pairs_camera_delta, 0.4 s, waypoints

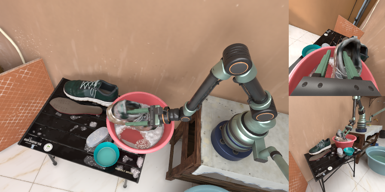R -64 92 832, -94 10 32, 3 -92 39, 40. Camera 1401, 16 -56 -82

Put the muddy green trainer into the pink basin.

position x=+13 y=-3 z=-7 rotation rx=-0.2 ry=+1.5 rz=-1.1
